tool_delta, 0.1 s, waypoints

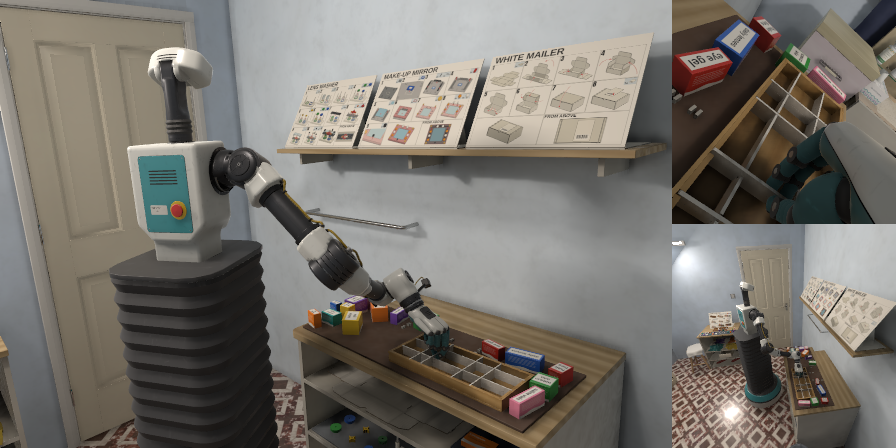R 250 653 1238, 5 100 -4, 69 -7 -72, 0, tips 16 38 124, 24 54 126, 6 53 126, -10 41 61, -21 39 56. Base. Camera 699, -1 21 98, 100 6 0

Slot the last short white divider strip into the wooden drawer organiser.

R500499505499500500500t500502499i500498499m501498499r500500501l500500502 B500500500
